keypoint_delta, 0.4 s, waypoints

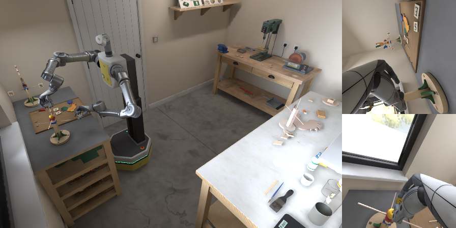R -953 895 1296, 3 97 -25, -99 -1 -15, 7, tips 17 35 122, 18 68 123, 7 48 69, -11 46 61. L -816 1061 1396, -64 38 -67, 75 13 -65, 13, tips 16 -31 122, 18 -71 124, 7 -47 80, -11 -44 71. Base. Camera 2081, 0 59 81, 100 0 0

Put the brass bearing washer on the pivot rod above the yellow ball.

R500505500492499499507500501t499505498i500496499m500500500r500500500 L500500500t500500500i500500500m500500500r500500500 B500500500
